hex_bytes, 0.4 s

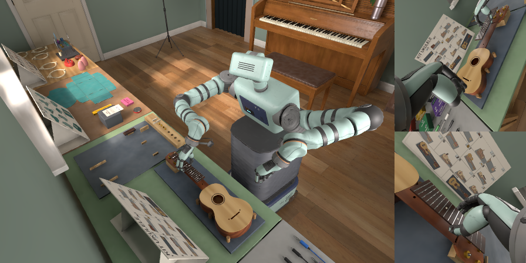R -107 886 767, 0 100 0, -77 0 -64, 36, tips 12 16 104, 20 64 105, 5 64 105. L 196 801 601, 0 100 0, 96 -1 26, 0, tips 18 -37 68, 15 -41 105, 5 -37 62. Base. Camera 1003, -4 66 75, 100 7 0

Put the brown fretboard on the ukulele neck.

AF87C98EF800800800BEA80A80D7FC800800800800800800800800800800800800FFF800800800800800800800800800800800800
